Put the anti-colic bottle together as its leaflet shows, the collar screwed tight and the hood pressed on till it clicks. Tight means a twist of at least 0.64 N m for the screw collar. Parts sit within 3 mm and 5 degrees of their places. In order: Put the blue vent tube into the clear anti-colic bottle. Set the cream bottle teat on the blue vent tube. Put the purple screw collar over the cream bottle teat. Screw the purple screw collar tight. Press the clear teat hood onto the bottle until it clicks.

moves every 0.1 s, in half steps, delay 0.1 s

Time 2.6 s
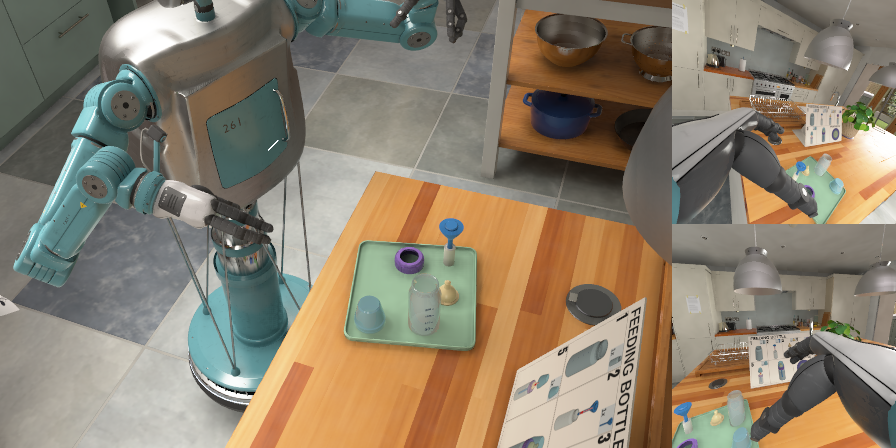C543 R454681449574563525553468422096t515488623i521606624m504606625e358714465 L530666561461553425411501546096t515512623i521394624m504394625e532708638

hold
B503497500
B511489500
B521478500
B530468500
B536461499
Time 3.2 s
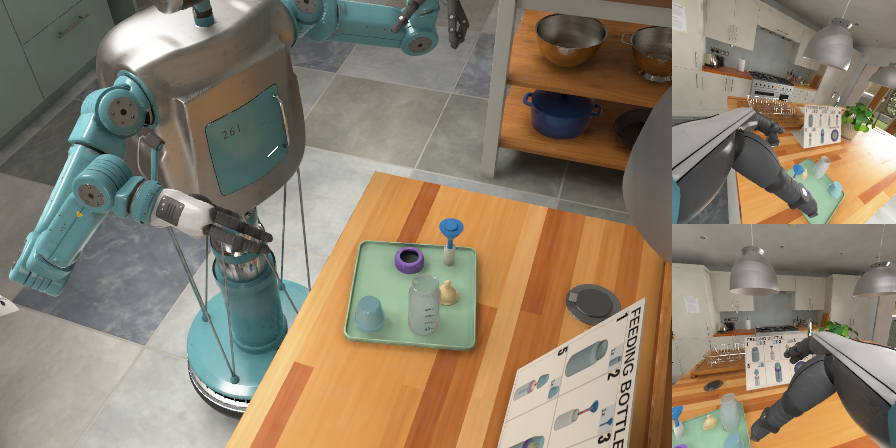C543 R455680441574563525553468422096t515488623i521606624m504606625e359714458 L530666553462553424411501546096t515512623i521394624m504394625e532708632

B539458499
B539458500
B536462500
B530469499
B521478499
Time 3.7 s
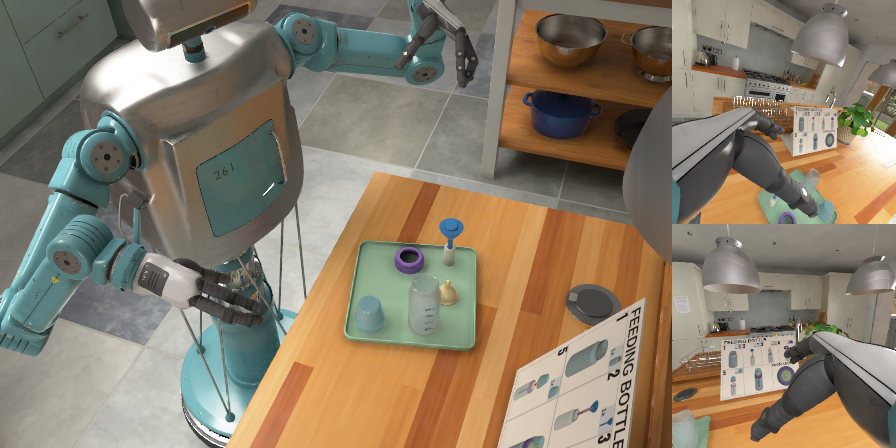C543 R455681409574563525553469421096t515488623i521606624m504606625e359714428 L530666521461553425411501546096t515512623i521394624m504394625e532708602

B510489500
hold
hold
hold
hold
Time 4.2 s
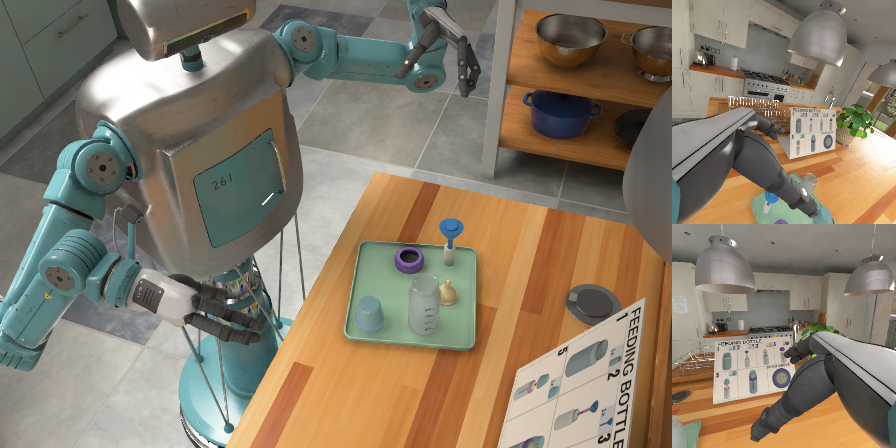C543 R455680405574563525553468422096t515488623i521606624m504606625e359714420 L530666517461553425411501546096t515512623i521394624m504394625e533708593

hold
hold
hold
Lm500502500
Li498500500m500519499
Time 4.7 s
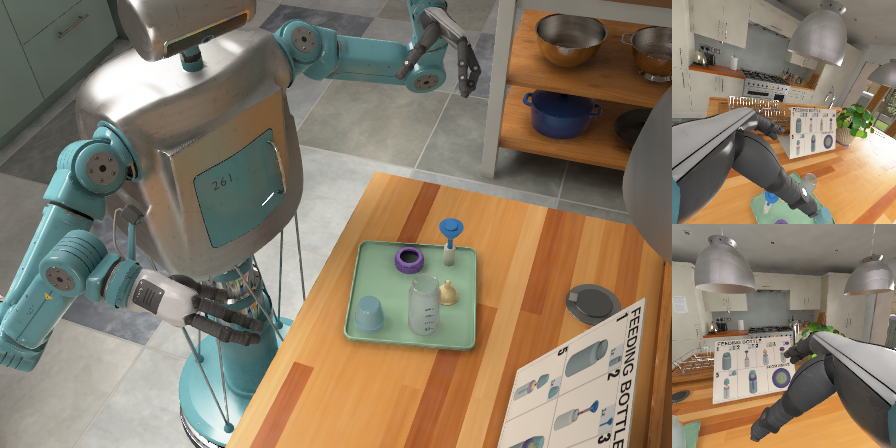C543 R455681404574563525553468421096t515488623i521606624m504606625e359714420 L530666516461553425411501546096t515512623i521394624m504394625e533708593

Li496500500m500544485
Li495500500m501556462
Lm502542456
Li498500500m502519468
hold
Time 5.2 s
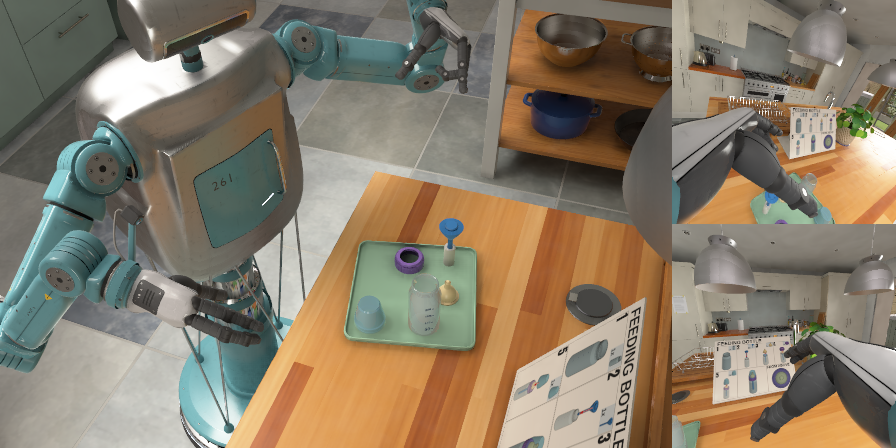C543 R455681404574563525553468421096t515488623i521606624m504606625e359714420 L530666516461553425411501546072t515512623i516396624m505454586e533708593

Lm500502493
Li499501500m500500495
R505502503503498499500t500505501i500495501m500495500 L501500498502502496500t500494501i499506501m500500496
R512504507504496500500 L502502496502504492500t500489501i500511501
R529508513510490498500i500495501m500495500 L503506490502510483500t500488501i500514499
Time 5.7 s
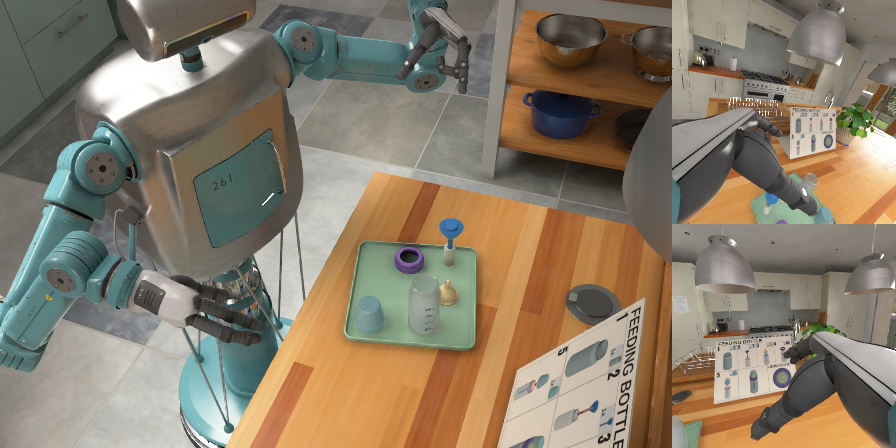C543 R455681405574563526554469422096t515490624i521603625m504604625e359714420 L530666516461554425412503547066t515509624i515399625m506456575e533708593

R546514520515484497500t500506500i500495500m500495500 L506510485505516473500t500489499i500513493
R563524526521478495500m500495500 L508516480509522466500t500489494i500513486
R574532532523476494500t500506501i500497500m500498500 L509524475510528460500t500487486i501512484
R579540535526474493500t500515501i500491501m500495500 L509532473510532455500t500489484i501510489
R578546536528472494500t500499500i500501500m500499500 L510538472512534456500t501491487i501508495
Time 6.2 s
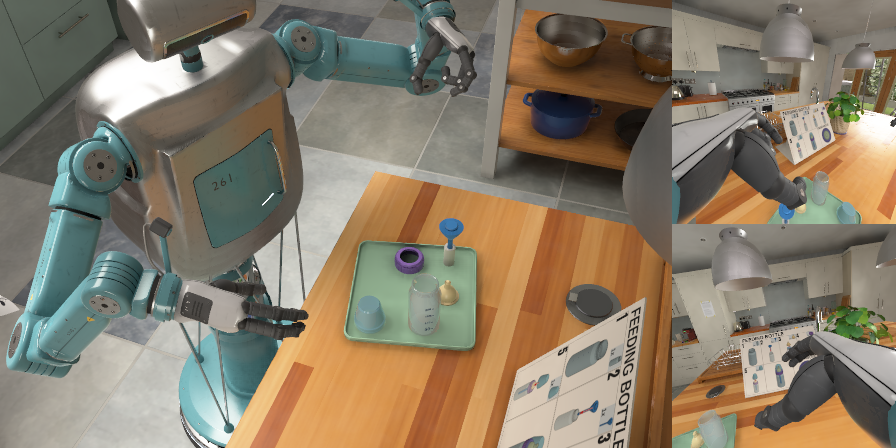C543 R470686412569554548566480428083t515499625i521596625m504598625e369718419 L532671511466569436426522564034t516488616i516422610m506456574e533709591

R578554536525474495500i500502500 L510544472512536459500t500495494i500503499
R576558536525474495500t500492499 L509550471514538460500t500497498i500503500
R574560535525476495500 L509556473515538463500t500495499
R573562534523476494500 L509560473515540463500i500504499m500500499
R571566533523476494500 L508564472516542465500t501498500i500501500m500500501
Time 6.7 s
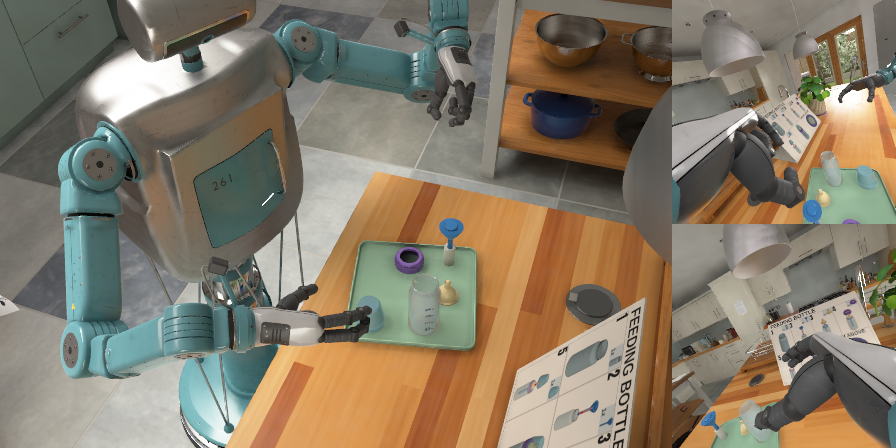C543 R489700422556537574581492443084t515497624i521596626m504596625e387727424 L535684505476586456462534586023t516480606i517428608m506456574e533711587

R569568532523478494500 L509568471519544469500t500499500i500503499m500500499
R567570531522478496500 L510574472520544470500t501494499i501507498m500500497
R567570531520478497500 L510578472519544472500t500499500i500499500m500500499
R566570530520480497500 L508582472520546474500m500500501
R563574531520480497500 L508584472522546475500
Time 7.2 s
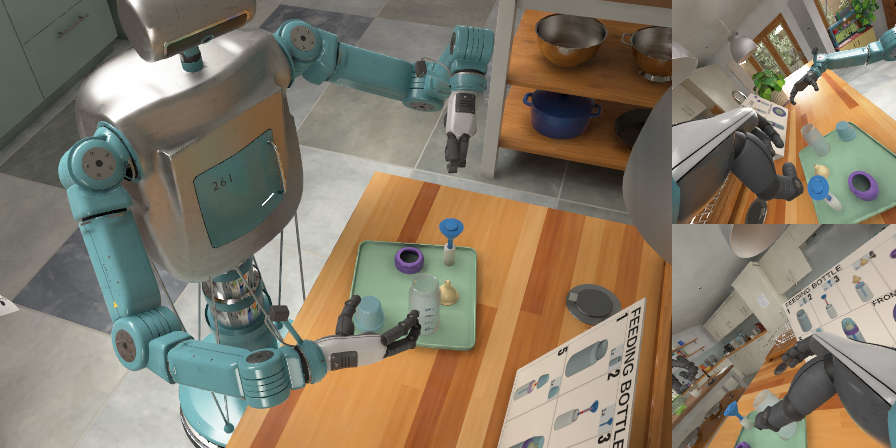C543 R507717431539518590592498460084t515497624i521596626m504596625e405732432 L538704498488597479508522597016t517476606i517432606m506457572e533713580

R558570528520482497500 L509580473522542480500
R551560523517484498500 L508572477520538483500
R538546518512490499500 L505558482515530488500
R523530512507494499500 L504538488511520492500
R511518506503496499500 L501520494506510497500
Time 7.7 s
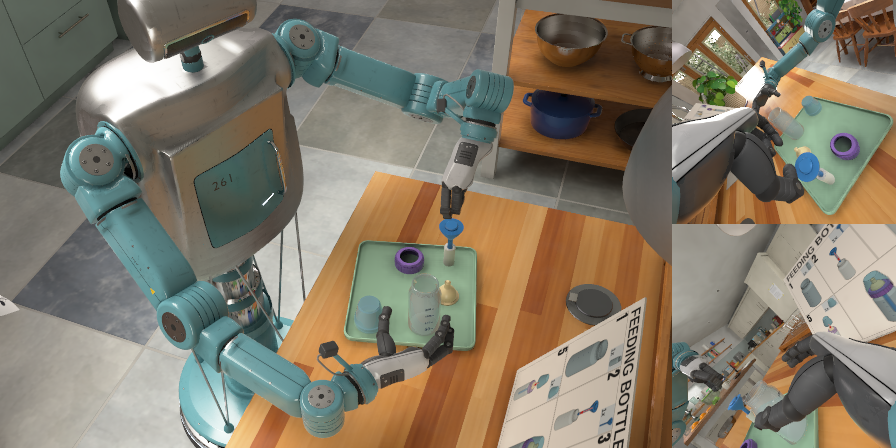C543 R519732438526502596596500474084t515497624i521596626m504596625e425726439 L540723493499600498542502591020t517477606i517429607m506456574e533714570

hold
L500502500
R500500500
hold
R502502501t500504500i500498500m500497500
R503508508t500506500i500496500m500495500 L500504500
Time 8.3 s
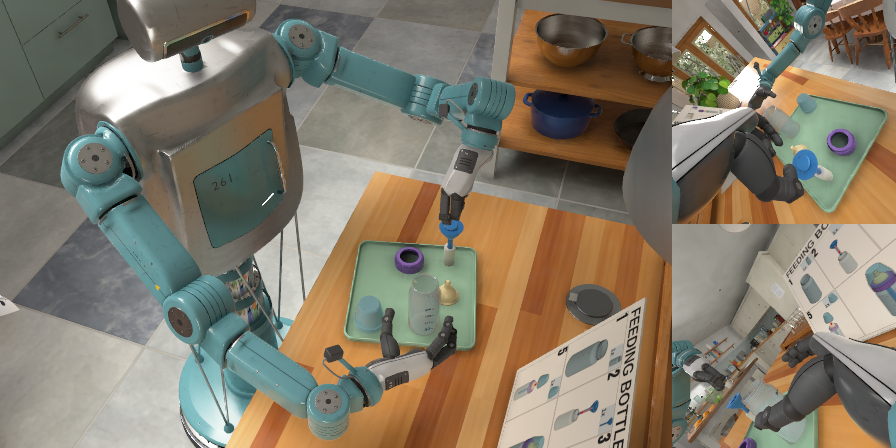C543 R520733438525502597597500475084t515497624i521596626m504596625e428723439 L540724493500600500545500589020t517477606i517429607m506456574e533714569

R504516518m500495500 L498512499
R507530533i500497500m500496500 L497522501
R511536544502502501500t500503500i500499500m500499500 L497530501501500498500
R514532555t500509500i500496500m500497500 L497534501
R517524563t500501500i500501500m500499500 L497532501
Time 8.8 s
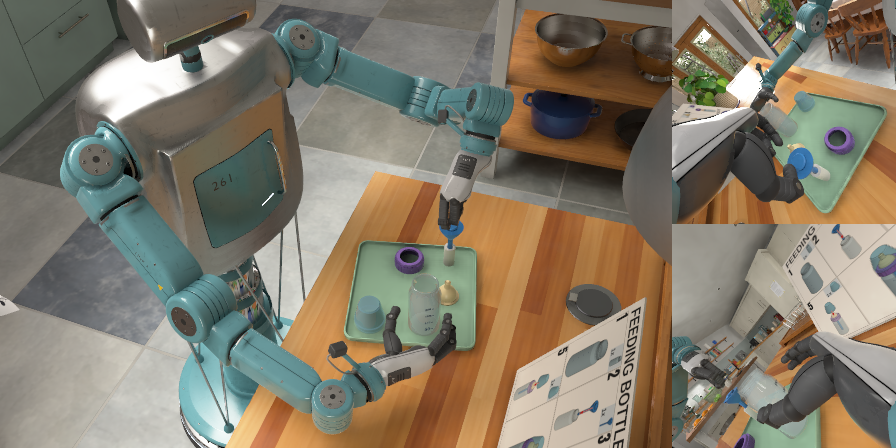C543 R522738444525502597597500475073t515503624i521592626m504591625e428727443 L540728493500600500545500589020t517477606i517429607m506456574e532716570

R517514567t500498500i500499500 L500528500
R517508567m500501500e490528528 L500520500
R514504559e491520518 L500512500
R512504547 L500506500498500499500
R507502529
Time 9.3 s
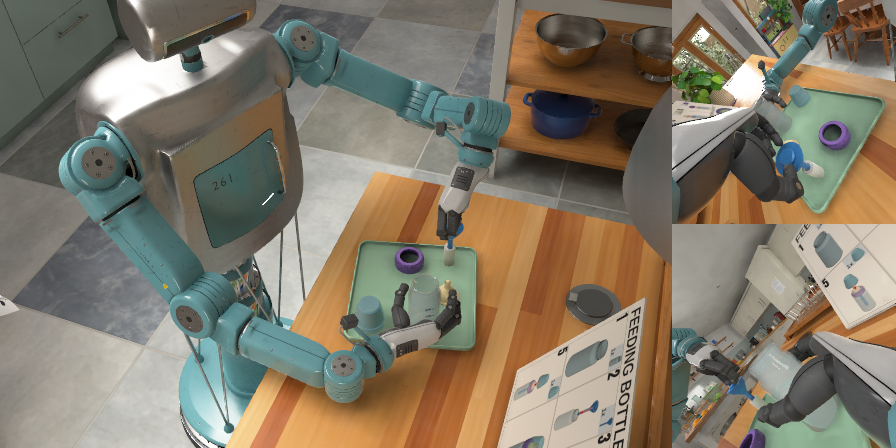C543 R526742461526501597597500474071t515504624i521591626m504590625e426735451 L540735493500600500545500589020t517477606i517429607m506456574e531718571

R505500516
hold
R501500503
hold
hold
Rt500501500i500501500m500499500
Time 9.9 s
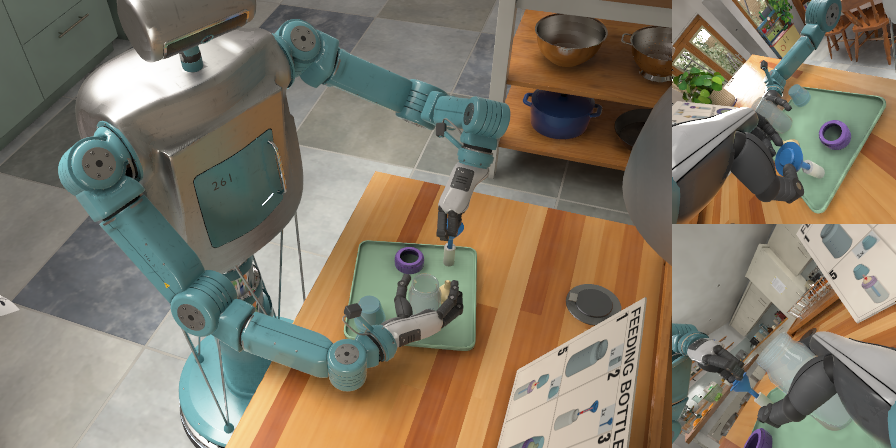C543 R527742465526501597597500474072t515504624i521591626m504590625e426736453 L540735493501600500545500589020t517477606i517429607m506456574e531719572

Rt500505500i500497500m500495500 Lt501495500i501504501
hold
Rt500505500m500495500 Li500505500
Rt500505500i500497500m500495500 Lt500500499i500502499
Ri500497500m500495500 Lt500498499i500504498m500500498
Rt500504500i500497500m500495500 Lt500495498i501506497m500500497
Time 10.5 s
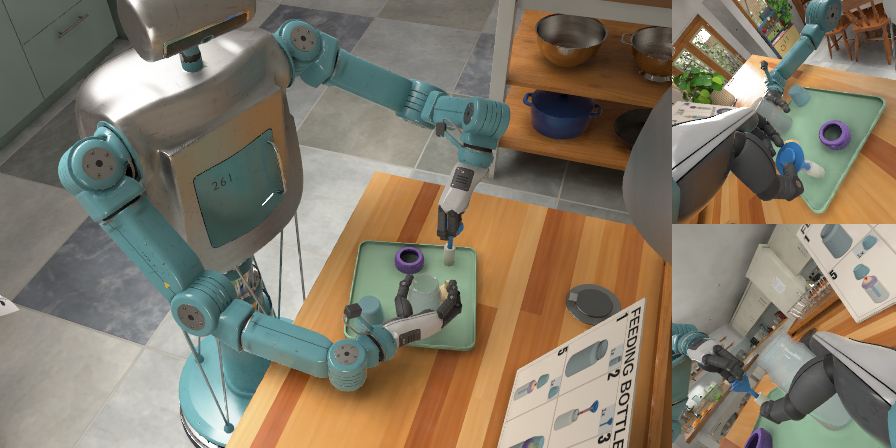C543 R527742465526501597597500474060t515510624i521587626m504583625e426736453 L540735493501600500545500589017t517476606i517431608m506456574e531719572

Rt500504500i500496500m500495500 Lm500500497
Rt500504500m500495500 Lt500494498i501506497m500500497
Rt500504500i500496500m500495500 Lm500500497
Rt500504500i500496500m500495500 Lm500500497
Rt500504500i500496500m500495500 Lm500500497
